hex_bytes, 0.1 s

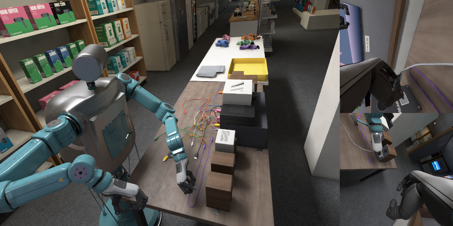R -197 599 381, 3 96 -28, 99 1 14, 17, tips 17 24 107, 17 69 108, 7 44 74. L 16 761 574, 58 79 -21, 34 0 94, 1, tips 17 -35 106, 19 -57 108, 7 -45 62. Base. Camera 830, -6 52 85, 99 12 0

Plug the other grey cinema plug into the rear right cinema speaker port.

800800800800800800D2080080080080080080080080080080281F861818815814FFF800800800800800800800800800800800800
